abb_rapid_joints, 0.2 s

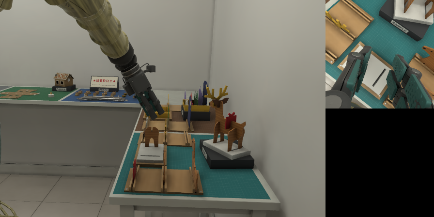R joints 122 4 72 109 85 58 78, 620 286 173, 43 25 -87, 52 -85 1, 38. Torso joints 534. Camera 803 -642 428, -16 95 -25, 99 17 3
MoveAbsJ [121.7,4.0,72.2,108.6,85.2,57.7,77.6], vmax, fine, tool0;
g_MoveTo 38.0;
Set_torso [534.1];

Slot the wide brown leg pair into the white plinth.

MoveAbsJ [119.7,11.3,72.6,111.3,85.3,51.8,60.7], vmax, fine, tool0;
